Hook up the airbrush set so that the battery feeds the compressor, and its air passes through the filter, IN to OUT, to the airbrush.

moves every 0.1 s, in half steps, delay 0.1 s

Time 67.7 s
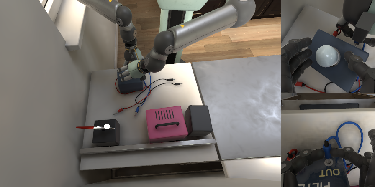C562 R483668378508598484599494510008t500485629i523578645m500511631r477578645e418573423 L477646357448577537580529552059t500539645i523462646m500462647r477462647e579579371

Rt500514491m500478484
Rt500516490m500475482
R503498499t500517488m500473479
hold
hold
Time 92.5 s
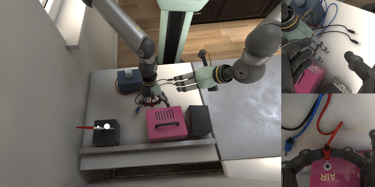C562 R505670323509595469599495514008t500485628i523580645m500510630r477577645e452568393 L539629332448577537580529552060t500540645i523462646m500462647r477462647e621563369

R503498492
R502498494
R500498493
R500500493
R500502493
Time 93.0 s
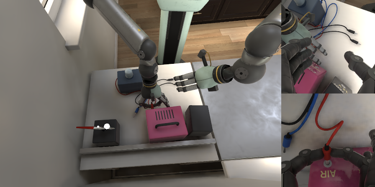C562 R506669320509595469599495514008t500485628i523580645m500510630r477577645e454568393 L539629332448577537580529552060t500540645i523462646m500462647r477462647e621563369

R500500493e511500495
R500498493e513496494
R502498494e511502495
R502498494
hold
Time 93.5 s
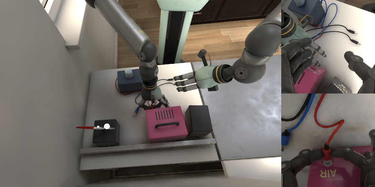C562 R506670318509595469599495514008t500485628i523580645m500510630r477577645e456568392 L539629333448577537580529552060t500540645i523462646m500462647r477462647e621563369

R499498497
R500498500
hold
hold
R501498503
hold
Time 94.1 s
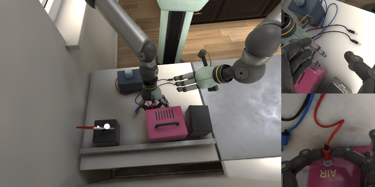C562 R506670318509595469599495514008t500485628i523580645m500510630r477577645e456568392 L539629332448577537580529552060t500540645i523462646m500462647r477462647e621563369

hold
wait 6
Rt500506497m500492497
Rt500501500m500499500
Rt500499500m500500499
Rm500500499
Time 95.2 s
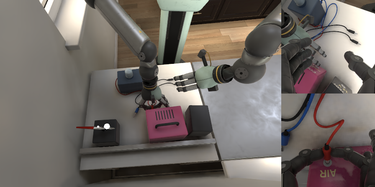C562 R506670318509595469599495514009t500484629i523580645m500511630r477577645e455568392 L539629332448577537580529552060t500540645i523462646m500462647r477462647e621563369

Rt500499499m500500499
Rt500499500
Rt500495500m500504500
Rt500495500
Rm500504500
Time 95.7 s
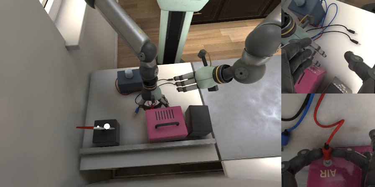C562 R506670318509595469599495514013t500482629i523580645m500513630r477577645e455568392 L539629332448577537580529552060t500540645i523462646m500462647r477462647e621563369

Rt500499500i500511494m500503500r500512494
R500498507t500501500i500514492r500516491
R498500513503496499500i500514492m500501501r500519488
R496502517504494501500i500510492
R496504521506494502500t500501500i500507494r500508494
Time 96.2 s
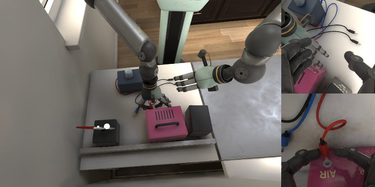C562 R506670319510595470599495515021t500479629i523592638m500517630r477592637e455568392 L539629332448577537580529552060t500540645i523462646m500462647r477462647e621563369

R497502519506496502500i500508493r500505496
R501500510503498499500i500507494
Rr500502498
R501498503r500501499
Ri500504496r500501499
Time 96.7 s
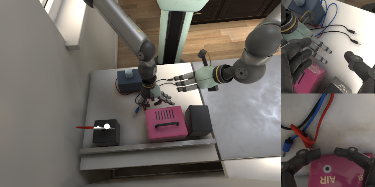C562 R505671322510596474598494518020t500480628i523598633m500518631r477602630e454568392 L539629332448577537580529552060t500540645i523462646m500462647r477462647e621563369

R497496501502500501500t500497500m500504500r500503497
R497492498506498502500t500494500m500507500
R495490497509498501500t500491501m500510500
R495490497510498499500t500489500m500511500
R493490496510498499500t500488504m500511504
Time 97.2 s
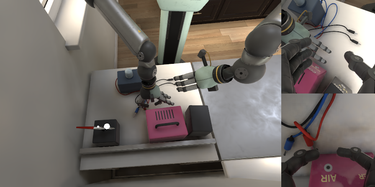C562 R504670322510597478598494519031t500475629i523598633m500524631r477601631e456567392 L539629332448577537580529552060t500540645i523462646m500462647r477462647e621563369

R493488496510498499500t500487509m500512509
R496488495510498499500t500489512i500504496m500511512
R493488496510498499500t500491512m500509511
R493490496511498502500m500505507
R493490496511498502500
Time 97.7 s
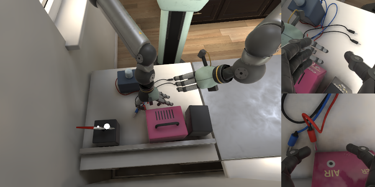C562 R503668320511599487598492520066t500458640i523598633m500542643r477601631e460567390 L539629332448577537580529552060t500540645i523462646m500462647r477462647e621563369

R497494498507498500500i500504496
R498504499
R499516502i500506494
R501518503t500499500
R501516503t500499500
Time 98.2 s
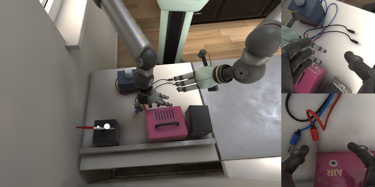C562 R502668319511599493597491521071t500455645i523598633m500544646r477601631e464568388 L539629332448577537580529552060t500540645i523462646m500462647r477462647e622563369

R501514503i500504496
R499512502
R499508502
R496504502
R491500503
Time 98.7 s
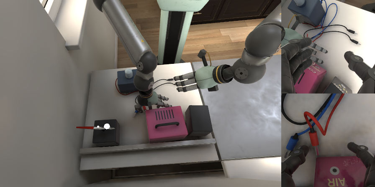C562 R502672319510599493597491521072t500455645i523599633m500544646r477601631e465570388 L539629332448577537580529552060t500540645i523462646m500462647r477462647e621563369

R483498503501502498500i500504496
R477496502502502497500
R474498499
R471498500499500497500
R472498503501500496500i500504496
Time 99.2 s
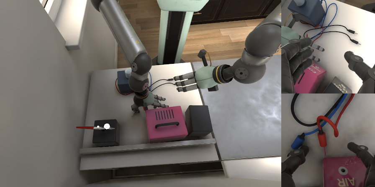C562 R497672319512599494597490520072t500455645i523598633m500544646r477601631e462571389 L539629332448577537580529552060t500540645i523462646m500462647r477462647e622563369

R472496503501502496500
R474496502
R478496500499500497500
R484490502i500504496
R495480504
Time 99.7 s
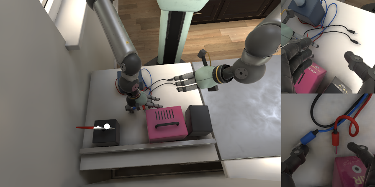C562 R490672319515599494597486520072t500455645i523598633m500544646r477601631e457571391 L539629332448577537580529552060t500540645i523462646m500462647r477462647e622563369

R505468503499496502500i500506494e510478499
R509464504496488502500
R512470503492480504500
R509486504491474506500i500504496
R509496504489472505500
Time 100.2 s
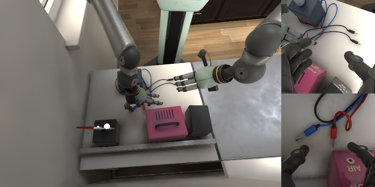C562 R490665319514599492595489528072t500455645i523599632m500544646r477601631e456565392 L539629332448577537580529552060t500540645i523462646m500462647r477462647e622563369

R509500504489474505500
R507500504492480504500
hold
R501498503498498499500i500504496
hold
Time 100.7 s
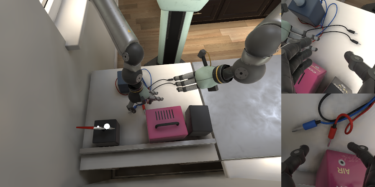C562 R492665319512598487588495547072t500455645i523598633m500544646r477601631e455563393 L539629332448577537580529552060t500540645i523462646m500462647r477462647e621563369

hold
R503500502t500503496m500497496r500502498
R505504503502500501500t500506491m500493491
R505508503503498502500t500509487m500491487
R505508503503498502500t500510487m500491488
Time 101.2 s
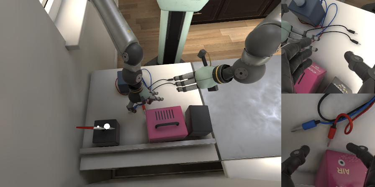C562 R493666319513598487588495547064t500458642i523598633m500540643r477600631e456563393 L539629332448577537580529552060t500540645i523462646m500462647r477462647e621563369

R506508502503498502500t500509491m500491492
R504508501503498502500t500506495m500490497
R503508502503498502500m500494499
R505508503t500503500m500495500
R505508503502498501500t500505502m500497500
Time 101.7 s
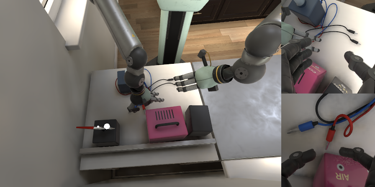C562 R494668319511599491587495549037t500471627i523598633m500525631r477600632e460565391 L539629332448577537580529552060t500540645i523462646m500462647r477462647e621563369

R505508503503498502500t500506501m500499499
R505508503t500508499i500503498m500494497r500501499e517520489
R506510502503500502500t500501500i500504496m500499500r500503497e517524489
R503510502m500499500r500503497
R503508502t500503499i500499500m500493498r500501499
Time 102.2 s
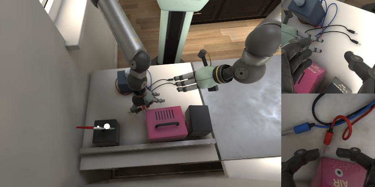C562 R495671320509599494587495550026t500477628i523600632m500520629r477599632e462568389 L539629332448577537580529552060t500540645i523462646m500462647r477462647e622563369

R501508503500498500500t500499500i500502498m500501501r500503497
R501510503t500500501r500504496
R501510506t500499501r500504496
R501508506
R499508504
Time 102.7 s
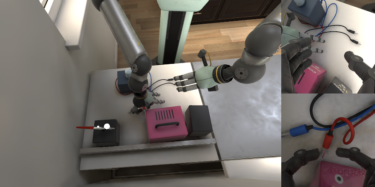C562 R496674320509599495586495550027t500476629i523602629m500521630r477599633e463570388 L539629332448577537580529552060t500540645i523462646m500462647r477462647e622563369

R498508506
R498508511
R499506512r500504496
R498504511
R499504509
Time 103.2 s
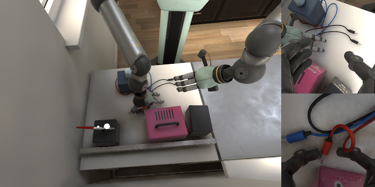C562 R495677321509599494586495550027t500476629i523602629m500522630r477598633e462571389 L539629332448577537580529552060t500540645i523462646m500462647r477462647e622563369

R500504507502500501500
R501504503r500504496
R502506501
R501508503
R501498503
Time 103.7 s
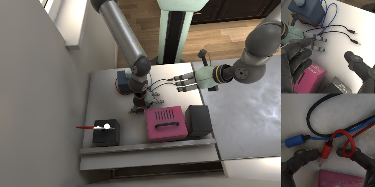C562 R495678322509600495586495550027t500477628i523602629m500522630r477598633e462572388 L539629332448577537580529552060t500540645i523462646m500462647r477462647e621563369

Rr500504496
hold
R501498503
hold
Rr500504496
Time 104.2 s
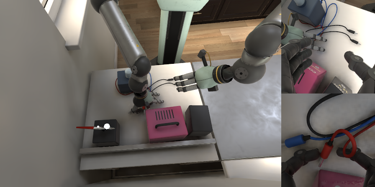C562 R495678322509600495586495550027t500477629i523602629m500522630r477597634e462572388 L539629332448577537580529552060t500540645i523462646m500462647r477462647e621563369

hold
hold
R499498504502502501500t500499501
R497498508503504502500r500504497
R497498508503504502500
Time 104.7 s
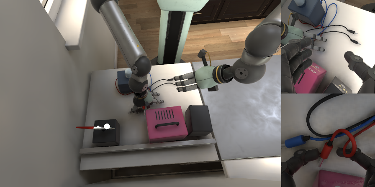C562 R495678323508600496587495550028t500476629i523602629m500522630r477597634e462572388 L539629332448577537580529552060t500540645i523462646m500462647r477462647e621563369

hold
R498498503502500501500r500504496
hold
Rt500501500
Rt500504500m500496500
Rt500505500m500495500
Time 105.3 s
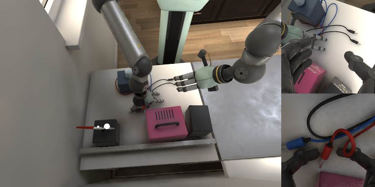C562 R494678323507600498587495548028t500476629i523602629m500522630r477599633e463572388 L539629332448577537580529552060t500540645i523462646m500462647r477462647e622563369

Rt500505500m500495500
Rm500495500
Rt500503500m500495500
Rt500503499m500495500
Rt500504499m500495500
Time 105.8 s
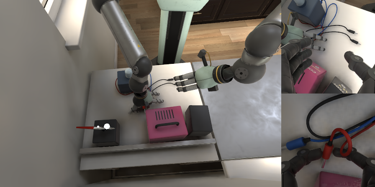C562 R494678323507600498587495548016t500481629i523602629m500515631r477598633e463572388 L539629332448577537580529552060t500540645i523462646m500462647r477462647e622563369

Rt500500499m500499499
Rt500504498i500498502m500493496r500503498
Rt500508495i500496504m500487492r500499500
Rt500510494i500494505m500484490r500496503
Rt500510495i500494505m500485492r500494505
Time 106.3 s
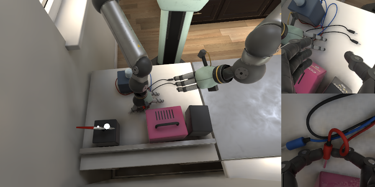C562 R494678323507600498587495548010t500484629i523601630m500511630r477599632e463572388 L539629332448577537580529552060t500540645i523462646m500462647r477462647e622563369

R501500503i500494505r500494505
Ri500494505r500493505
R501490503t500510495i500493505m500485492
R502478504498502499500m500485491
R512468508492510497500i500494504m500484491r500495503
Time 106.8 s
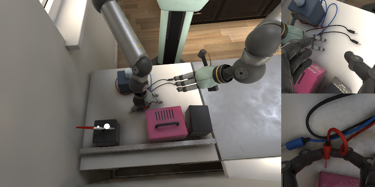C562 R495677323507600498587495549008t500484629i523593637m500510630r477591639e463572388 L539629332448577537580529552060t500540645i523462646m500462647r477462647e622563369

R525466512484522494500i500494503r500495503
R536472514479532491500
R539484514477536492500i500496502r500496502
R536496507478530493500i500495503
R527506496484520494500
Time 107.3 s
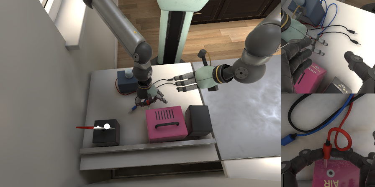C562 R502670325510598481596495528008t500484629i523584642m500510630r477585642e453569393 L539629333448577537580529552060t500540645i523462646m500462647r477462647e622563369

R516508491492512497500i500496502r500497501
R507504497
Rr500497501
Ri500499500r500497501
hold
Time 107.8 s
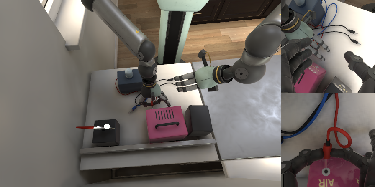C562 R506672324510596474598495518008t500484629i523579645m500510630r477580644e452571393 L539629332448577537580529552060t500540645i523462646m500462647r477462647e621563369

R500496500504498501500
R499494497510494499500
R501494498514492500500
R498492499516494501500
R499492497515494503500
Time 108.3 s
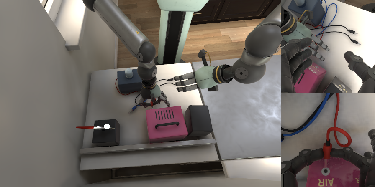C562 R505671324511597480597493522008t500484629i523578645m500510630r477578645e455571392 L539629332448577537580529552060t500540645i523462646m500462647r477462647e621563369

R501492496513494502500
R503494492509496501500
R501496491
R500498493
R502498494
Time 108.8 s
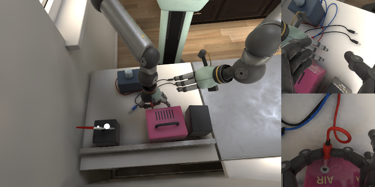C562 R505670321510599490596492525008t500484629i523578645m500510630r477578645e462570389 L539629332448577537580529552060t500540645i523462646m500462647r477462647e621563369

R501498491
R501498491
R500496493
R502496494
R502496494
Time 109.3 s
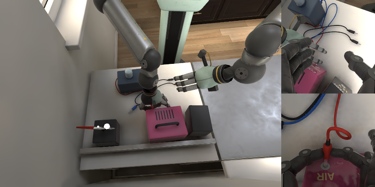C562 R506670319510599491596492525008t500484629i523578645m500510630r477578645e465571388 L539629332448577537580529552060t500540645i523462646m500462647r477462647e622563369

R500496493
R500496493
R502496494
R502496494
R499498502
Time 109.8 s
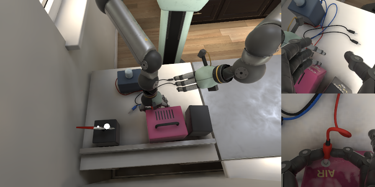C562 R506670317510599491597492525008t500485629i523578645m500510630r477578645e467571387 L539629333448577537580529552060t500540645i523462646m500462647r477462647e621563369

hold
hold
R502496501
hold
hold
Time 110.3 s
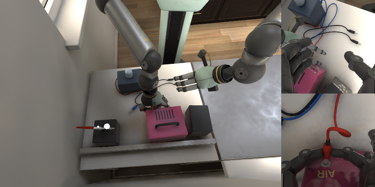C562 R506670317510599491596492525008t500484629i523578645m500510630r477578645e467571387 L539629332448577537580529552060t500540645i523462646m500462647r477462647e621563369

Rt500511494m500483490
Rt500516490m500476483r500501500
Rt500517489m500475482
R499496497t500518489m500475481r500500501
R501496496r500499500
R503496492
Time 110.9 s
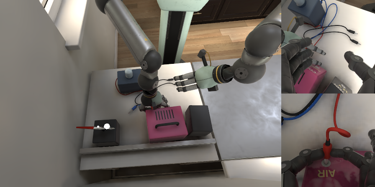C562 R505670317510599491597492525007t500485629i523578645m500510630r477579645e467571387 L539629332448577537580529552060t500540645i523462646m500462647r477462647e621563369

R503496492
R503496492500498500500
R502494494
R503494495
R503496492498500499500
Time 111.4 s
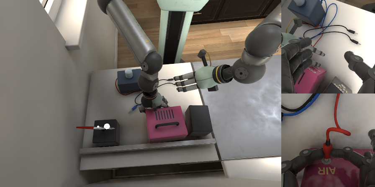C562 R506670316510599491596492526007t500485629i523578645m500510630r477578645e469572386 L539629332448577537580529552060t500540645i523462646m500462647r477462647e621563369

R502496489
hold
R503496495
R503496499
R502496501
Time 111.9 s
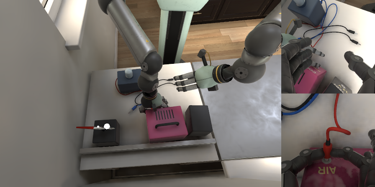C562 R506670315511599491596492525007t500485629i523578645m500510630r477578645e469572386 L539629333448577537580529552060t500540645i523462646m500462647r477462647e621563369

hold
hold
R501498503
hold
hold
hold
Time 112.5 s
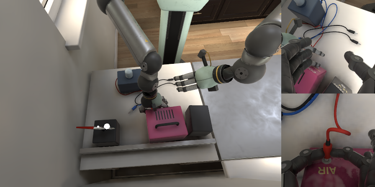C562 R506670315511599490596492525007t500485629i523578645m500510630r477578645e468572386 L539629332448577537580529552060t500540645i523462646m500462647r477462647e621563369

R501498503
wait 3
Rt500514491i500499500m500478485
Rt500506497i500499500m500491495
Rt500499500i500501500m500499500
Ri500501500m500500499
Rt500499499m500500499
Rm500500499
Rt500498500i500501499m500502500r500502499
Rt500494500i500508496m500507500r500508496
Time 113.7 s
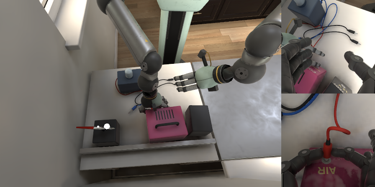C562 R506670315511599490596492526012t500483629i523579645m500512631r477578645e468572387 L539629332448577537580529552060t500540645i523462646m500462647r477462647e622563369

Ri500514492m500507500r500516491
Rt500497500i500514492m500504500r500516490
Rt500501500i500513491r500512492
R498500511493504500500i500511492r500508494
R497500519484508499500i500508494r500506496
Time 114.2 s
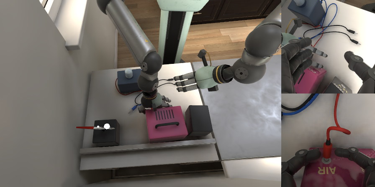C562 R506670315511599490596492525022t500479629i523596635m500519631r477596634e468572387 L539629332448577537580529552060t500540645i523462646m500462647r477462647e622563369

R495498526478508497500i500505496r500504497
R497498527478508497500r500504497
R498498518486506500500
hold
hold
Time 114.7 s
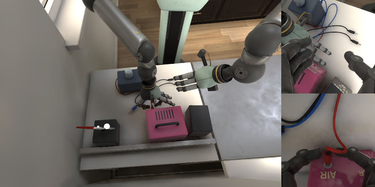C562 R505669320510596474598495519021t500480629i523602630m500519631r477603629e454571392 L539629333448577537580529552060t500540645i523462646m500462647r477462647e622563369

hold
Rt500501500m500498500
R501498503t500505500m500495500
Rm500495500
Rt500504500m500495500
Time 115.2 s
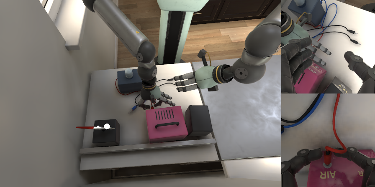C562 R505669320510596474598495519016t500482629i523602630m500516631r477603629e454571392 L539629332448577537580529552060t500540645i523462646m500462647r477462647e621563369

Rt500503500m500495500
Rt500503500m500495500
Rt500499500m500495500
Rt500501499m500497498
Rt500506496i500498502m500490493r500496503
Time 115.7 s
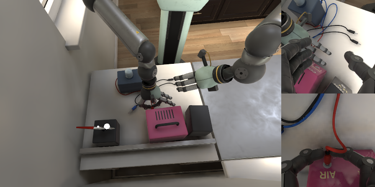C562 R505669320510596474598495519008t500485630i523602630m500510631r477603629e454571392 L539629332448577537580529552060t500540645i523462646m500462647r477462647e621563369

Rt500511493i500495505m500484489r500494505
Ri500492506m500484489r500494505
Rt500508496i500493505m500488493r500494505
R502496501498500499500i500494505r500494505
R502494497i500493504r500493505
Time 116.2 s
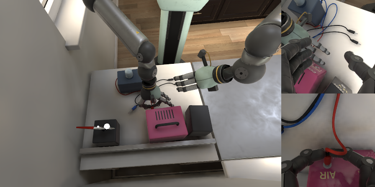C562 R505670320510596474598495519005t500486628i523594636m500509631r477595635e454571392 L539629332448577537580529552060t500540645i523462646m500462647r477462647e621563369

R503496492t500508496i500493504m500486491r500493505
R506496487t500509495i500493504m500483489
R506494484t500511494i500493504m500481487r500496503
R504494479t500512492i500493504m500479484r500498501
R506494477t500514491i500494503m500477482r500500499
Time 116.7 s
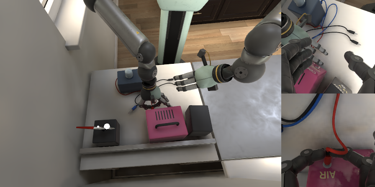C562 R505670319510596474598495519005t500487628i523584642m500509631r477588641e455572392 L539628333448577537580529552060t500540645i523462646m500462647r477462647e621563369

R507492478t500515490i500496502m500475480
R508492477t500516490i500497501m500474480
R507492476
R506492480
R507492483
